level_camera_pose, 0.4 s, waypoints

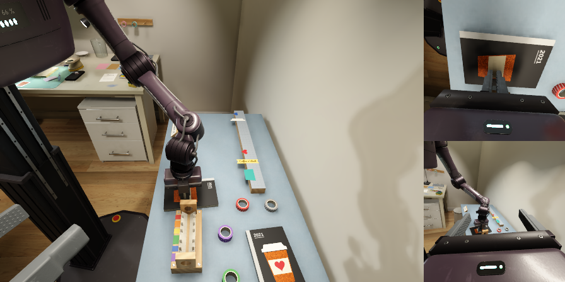R -172 213 112, 42 7 91, 87 -32 -38, 110. L -72 602 435, 0 100 0, 99 0 13, 8. Base. Camera 628, 2 63 77, 100 -3 0
R457553278542507591587468462110 L482651359500600500599500513008 B500500500

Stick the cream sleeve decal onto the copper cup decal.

R458554277542507591587469462110 L483649362500600500599500513009
